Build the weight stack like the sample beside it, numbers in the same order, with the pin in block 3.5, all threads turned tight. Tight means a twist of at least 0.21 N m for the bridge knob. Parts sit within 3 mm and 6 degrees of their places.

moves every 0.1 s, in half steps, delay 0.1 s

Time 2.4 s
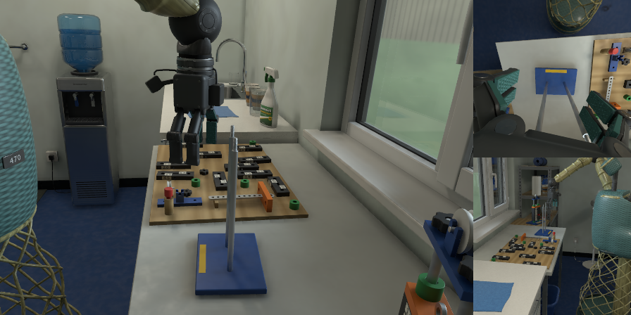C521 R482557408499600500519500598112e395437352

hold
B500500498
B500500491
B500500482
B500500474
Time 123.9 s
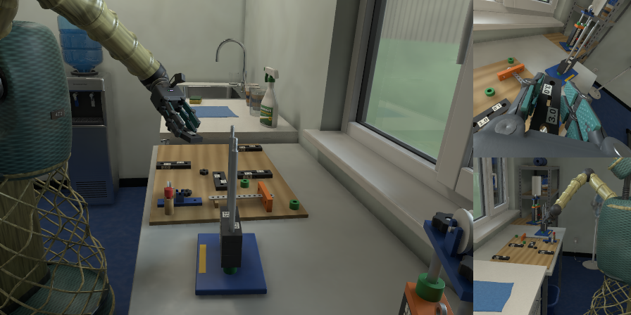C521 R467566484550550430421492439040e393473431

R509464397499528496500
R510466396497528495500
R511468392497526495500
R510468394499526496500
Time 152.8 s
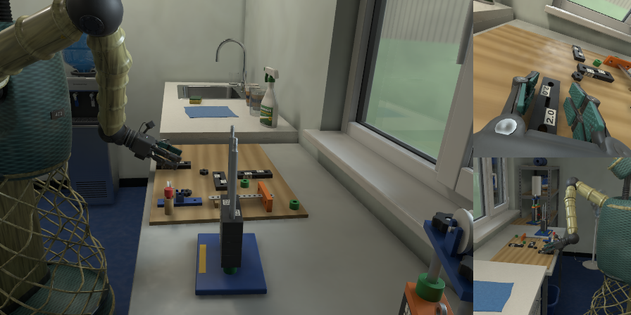C521 R449613543588545512513500401058e422495462

hold
R500500500500500500470
R500500500
hold
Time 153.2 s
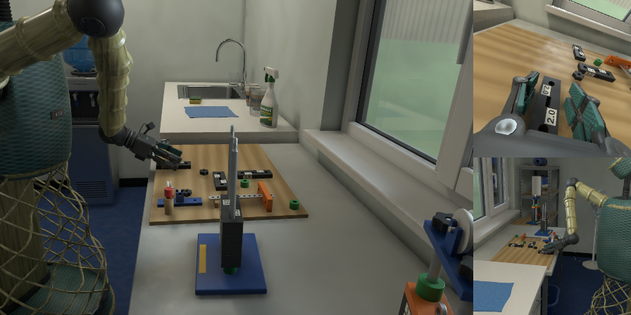C521 R449613543589545512513500401044e422495462

hold
hold
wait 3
R500478500
R500452498e474454488
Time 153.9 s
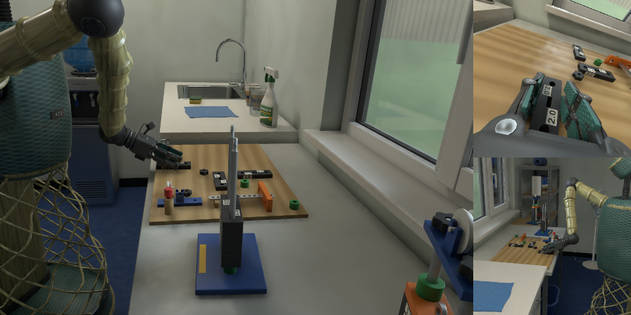C521 R449611543588545512513500401040e421494462

R502426490500504500500e459430482
R505412481500508500500e447420473
R515420460500514498500e446434465
R525438438499522496500e453452463
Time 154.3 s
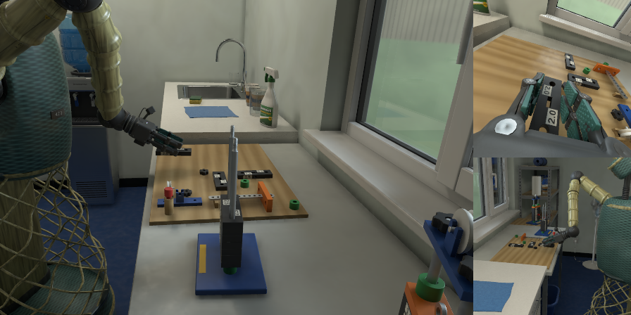C521 R451595539589545506507500400040e411479456

R531452419499530496500e460466462
R531458409499534498500e461472462
R530460404499536498500e463474463
R529460402499536498500e461476464
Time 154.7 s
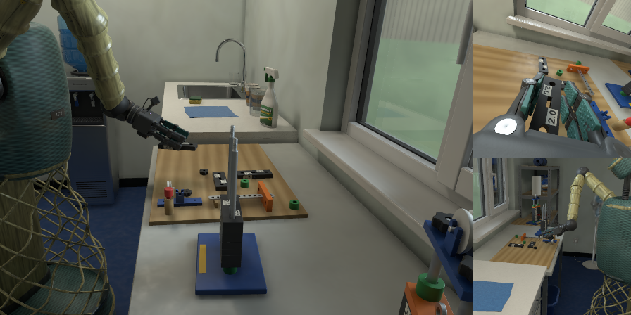C521 R458586520589543485484499401040e402472447

R526462403499536498500e461480464
R523462401499536498500e461480462
R519460400500536498500e460482462
R519460402500536500500e459482464
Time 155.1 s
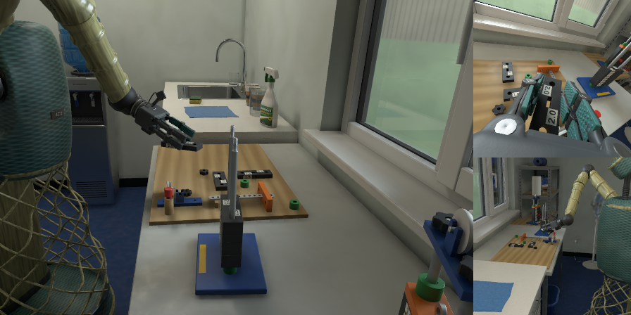C521 R463578498582542462459499409040e394468438

R517462401500536500500e461486466
R515460401500536500500e461486466
R513460400502536500500e461488466
R511460400502536500500e462490469
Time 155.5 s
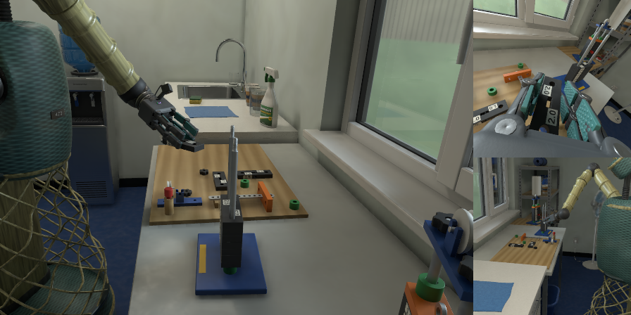C521 R467570477569544442436499423040e385465430

R511460400502536500500
R510460402500536500500
R511460400500538500500
R510460402500538500500
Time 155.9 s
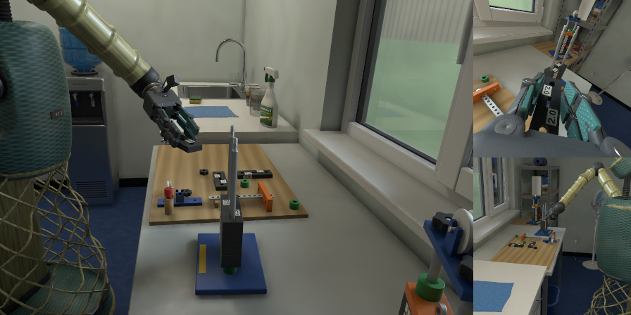C521 R469562455551545427418500443040e377464424

R512460402500536500500
R512460402500536500500
R513460400500536500500
R513460400500536500500
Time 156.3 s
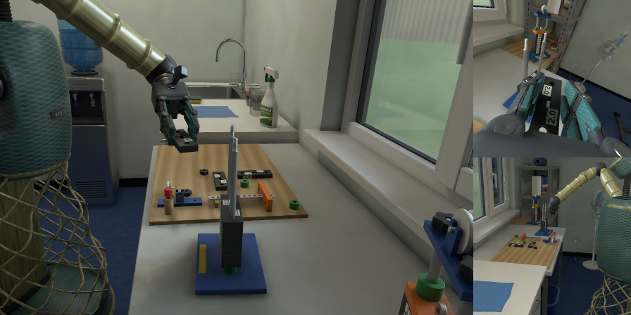C521 R472554434529546416406500467040e373464419

R511462408498534500500
R511464416498532500500
R509472436498526500500
R506480458499518498500
